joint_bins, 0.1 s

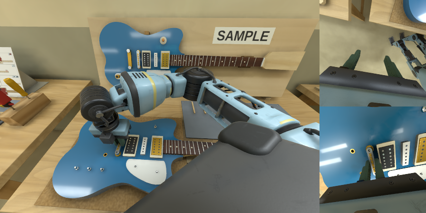R joints 112 16 -85 104 -94 95 -58, 434 -14 912, 0 0 -100, -57 -82 1, 13. L joints 127 85 -78 126 104 -107 8, 354 400 1031, 0 0 -100, -59 -81 0, 70. Torso joints 397. Base. Head -32 45. Camera 186 -43 1304, 60 -37 -71, -53 -85 0

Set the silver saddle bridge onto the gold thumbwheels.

128 128 128 128 128 128 128 53 128 128 128 128 128 128 128 160 128 128 128 128 128 128
